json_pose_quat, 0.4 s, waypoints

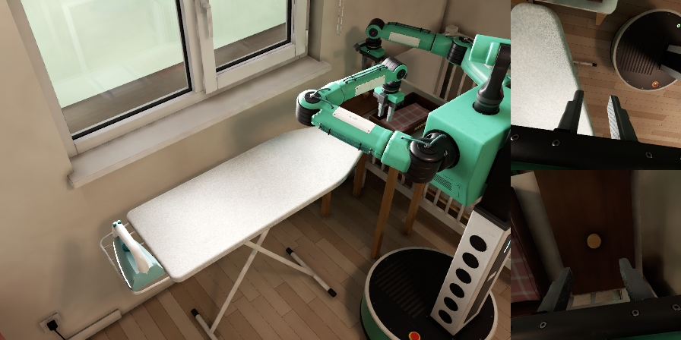R 760 -272 164, 0 -1 -100, 100 1 0, 60. L 422 5 221, 0 0 -100, -100 0 0, 32. Base. Camera -525 1293 1356, 60 -42 -68, -59 -81 -3
{"right": {"position": [0.760, -0.272, 0.164], "rotation": [0.003, 0.702, 0.712, -0.002], "gripper": 0.060}, "left": {"position": [0.422, 0.005, 0.221], "rotation": [0.002, 0.708, -0.706, -0.001], "gripper": 0.032}, "base": [0.000, 0.000, 0.000]}

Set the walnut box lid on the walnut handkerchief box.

{"right": {"position": [0.759, -0.270, 0.034], "rotation": [0.004, 0.705, 0.709, -0.001]}}
